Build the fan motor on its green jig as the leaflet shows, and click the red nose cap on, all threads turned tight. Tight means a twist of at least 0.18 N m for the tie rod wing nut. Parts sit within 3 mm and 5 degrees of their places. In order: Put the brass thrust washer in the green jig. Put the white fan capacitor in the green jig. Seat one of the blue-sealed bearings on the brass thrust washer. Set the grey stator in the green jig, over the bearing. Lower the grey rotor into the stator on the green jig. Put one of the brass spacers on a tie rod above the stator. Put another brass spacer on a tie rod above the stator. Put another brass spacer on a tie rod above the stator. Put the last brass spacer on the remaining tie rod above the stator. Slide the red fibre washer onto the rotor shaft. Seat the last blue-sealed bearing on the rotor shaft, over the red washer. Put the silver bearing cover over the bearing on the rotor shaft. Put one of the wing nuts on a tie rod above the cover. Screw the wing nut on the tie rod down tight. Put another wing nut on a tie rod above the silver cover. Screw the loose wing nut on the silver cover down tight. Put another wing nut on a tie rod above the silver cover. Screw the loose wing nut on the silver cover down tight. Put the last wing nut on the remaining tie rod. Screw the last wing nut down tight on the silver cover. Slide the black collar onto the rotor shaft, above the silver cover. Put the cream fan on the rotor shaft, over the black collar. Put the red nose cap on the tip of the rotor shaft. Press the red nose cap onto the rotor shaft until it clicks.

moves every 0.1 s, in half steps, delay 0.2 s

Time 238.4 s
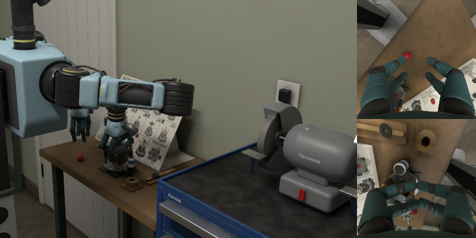C519 R452655601498599511440508421000t519493609i519507609m481510609r481497604e499585538 L413656644500600500505500600038t519527631i519473632m481473632r481527631e355576689

R501468504m500503500r500484508
R504446499i500501500r500486508
R501426496m500499500r500495503
R497420496r500502500
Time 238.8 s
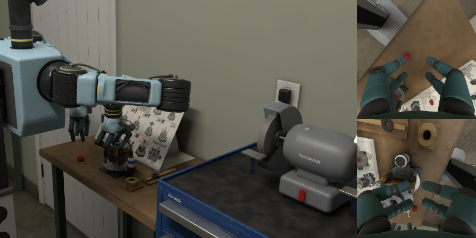C519 R450652603499599510440508420017t519483609i519517609m481518609r481483608e499584539 L411656645500600500504500600038t519527631i519473632m481473632r481527631e355576689

R495428497t500501500r500505498
R498446498m500499500r500505498
hold
Rm500499500r500503499
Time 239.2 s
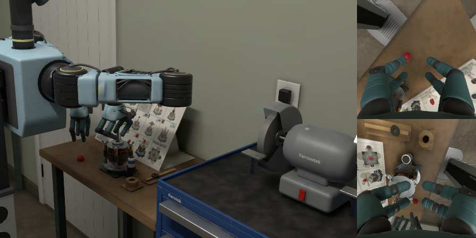C519 R450640602500599510440508420018t519483609i519517609m481517609r481480610e499579538 L412656644500600500505500600038t519527631i519473632m481473632r481527631e356576689

Rr500502500
R498498498
hold
Rt500500501i500500501r500500501
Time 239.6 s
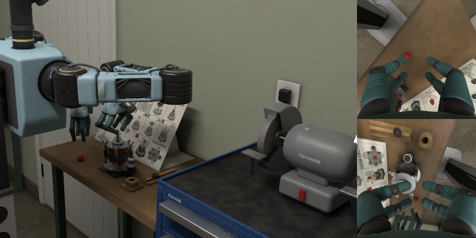C519 R450637602500600510440508420017t519484609i519517609m481516609r481484609e499577538 L412656644500600500505500600038t519527631i519473632m481473632r481527631e356576689

Rt500495508i500505508m500505508r500494508
Rt500480519i500520519m500520519r500479519
Rt500463522i500538522m500538522r500461522
Rt500458515i500540516m500540516r500460516
Rt500471505i500534506m500534506r500467506
Rt500484499
